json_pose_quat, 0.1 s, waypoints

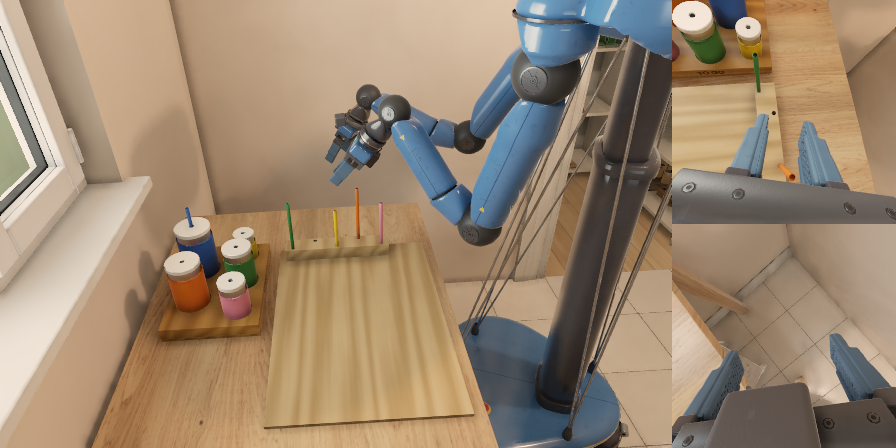R 659 -215 884, 49 0 -87, -12 -99 -6, 94. L 519 132 998, 62 8 -78, 13 -99 0, 34. Base. Camera 95 1162 1587, 33 -77 -55, -93 -36 -5
{"right": {"position": [0.659, -0.215, 0.884], "rotation": [0.016, -0.966, 0.065, -0.252], "gripper": 0.094}, "left": {"position": [0.519, 0.132, 0.998], "rotation": [0.020, -0.941, -0.061, -0.333], "gripper": 0.034}, "base": [0.000, 0.000, 0.000]}

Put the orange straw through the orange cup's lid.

{"right": {"position": [0.660, -0.215, 0.885]}, "left": {"position": [0.483, 0.104, 0.995], "rotation": [0.007, -0.942, -0.023, -0.335]}}
